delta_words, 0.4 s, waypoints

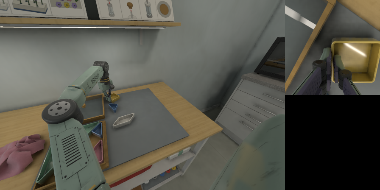R -258 436 591, 0 100 0, 61 0 79, 3. Base. Camera 473, 0 56 83, 100 0 0

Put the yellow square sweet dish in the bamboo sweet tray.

R up 27 close 3 B500500500
